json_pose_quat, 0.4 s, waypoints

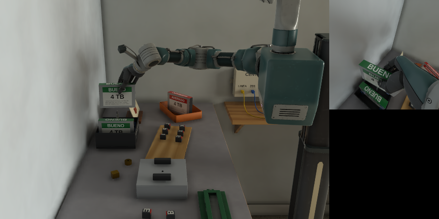R 651 -175 238, 46 14 -87, 36 -93 4, 20, tips 15 28 124, 19 64 125, 4 62 125, -13 60 122, -28 59 109. Base. Camera 273 1168 690, 13 -92 -37, -99 -14 -1
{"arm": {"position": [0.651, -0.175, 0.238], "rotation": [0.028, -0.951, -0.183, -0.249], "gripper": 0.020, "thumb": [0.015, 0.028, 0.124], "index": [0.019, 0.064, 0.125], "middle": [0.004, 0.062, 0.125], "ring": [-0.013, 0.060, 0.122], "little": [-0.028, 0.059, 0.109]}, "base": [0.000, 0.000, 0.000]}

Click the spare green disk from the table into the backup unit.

{"arm": {"position": [0.662, -0.219, 0.195], "rotation": [0.005, -0.961, -0.111, -0.255], "gripper": 0.005, "thumb": [0.016, 0.059, 0.112], "index": [0.020, 0.045, 0.118], "middle": [0.004, 0.054, 0.121], "ring": [-0.012, 0.055, 0.120]}}
